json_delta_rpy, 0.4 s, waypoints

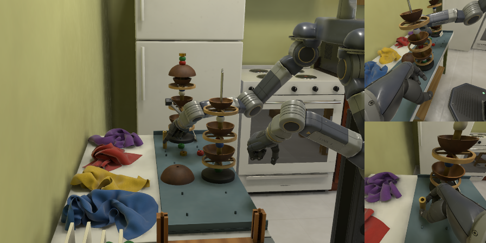R 636 -249 50, 55 -16 -82, -27 -96 0, 4, tips 15 33 124, 16 60 125, 6 44 67, -10 40 59, -21 40 54. L 354 217 140, -29 -31 -91, -72 70 0, 19, tips 15 -23 125, 16 -71 125, 6 -43 74, -10 -40 66, -22 -39 60. Base. Camera 747 1347 601, -11 -95 -28, -99 11 1

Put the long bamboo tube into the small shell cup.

{"right": {"position": {"x": -3.9, "y": 12.8, "z": 56.2}, "rotation": {"roll": 0.0, "pitch": 0.1, "yaw": 5.7}, "grip": 0.00, "thumb": {"thumb_x": 1.2, "thumb_y": 10.8, "thumb_z": -2.9}, "index": {"index_x": 1.5, "index_y": -10.5, "index_z": -3.2}, "middle": {"middle_x": 0.0, "middle_y": 0.5, "middle_z": -3.3}, "ring": {"ring_x": 0.0, "ring_y": 0.7, "ring_z": -1.5}, "little": {"little_x": 0.0, "little_y": 1.0, "little_z": -1.6}}, "left": {"position": {"x": 0.2, "y": -0.3, "z": 0.0}, "rotation": {"roll": 0.4, "pitch": 0.2, "yaw": -0.5}, "thumb": {"thumb_x": -0.1, "thumb_y": -0.1, "thumb_z": 0.0}, "index": {"index_x": 0.0, "index_y": 0.2, "index_z": 0.0}, "middle": {"middle_x": -0.2, "middle_y": 0.0, "middle_z": -0.1}, "ring": {"ring_x": -0.1, "ring_y": -1.0, "ring_z": -0.6}, "little": {"little_x": 0.2, "little_y": 0.0, "little_z": 0.1}}, "base": {"forward": -0.3, "left": -0.3, "turn_left": 0.0}}
